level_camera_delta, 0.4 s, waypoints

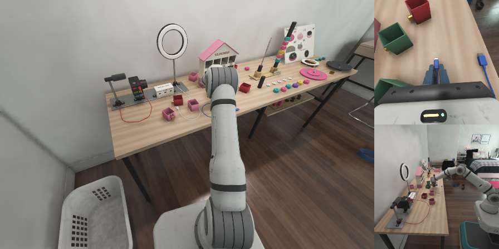R 250 592 821, 60 75 27, 39 2 -92, 12. Camera 608, 0 72 70, 100 0 0

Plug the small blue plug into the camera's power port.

R499487500500500500488
